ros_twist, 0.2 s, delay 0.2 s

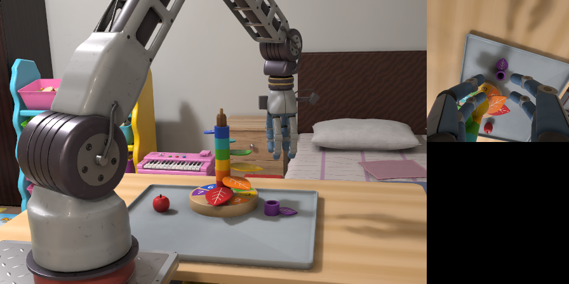R 802 -269 166, 0 0 -100, -96 -29 0, 44, tips 18 -30 147, 18 30 146, -18 30 147, -18 -30 147. Base. Camera -424 -379 504, 94 21 -25, 21 -98 -3

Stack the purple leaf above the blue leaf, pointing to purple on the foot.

twist: {linear: {x: -0.023, y: 0.029, z: -0.162}, angular: {x: -0.01, y: -0.02, z: -0.89}}
gripper: {position: 0.043}
thumb: {thumb_x: 0.000, thumb_y: 0.000, thumb_z: 0.000}
index: {index_x: 0.000, index_y: 0.000, index_z: 0.000}
middle: {middle_x: 0.000, middle_y: 0.000, middle_z: 0.000}
ring: {ring_x: 0.000, ring_y: 0.000, ring_z: 0.000}
cmd_vel: {linear: {x: 0.000, y: 0.000}, angular: {z: 0.00}}
